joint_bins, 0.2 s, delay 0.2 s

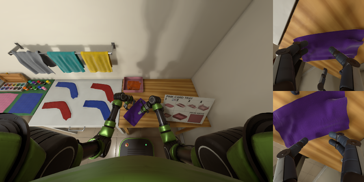R joints -12 -5 98 40 -99 68, 419 -66 85, 16 10 -98, 58 -82 1, 56, tips 0 -37 145, 12 36 147, -12 36 147. L joints -13 0 94 32 -69 136, 470 63 86, -11 -6 -99, 58 -82 -1, 56, tips 0 37 145, 12 -36 147, -12 -36 147. Torso joints 738. Base. Head 0 57. Camera 102 0 950, 54 0 -84, 0 -100 0

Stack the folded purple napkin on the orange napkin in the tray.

126 131 123 127 123 119 119 128 127 128 128 128 128 128 128 128 126 132 122 123 137 139 119 128 128 128 128 126 128 128 128 128 128 128 128 128 128 128
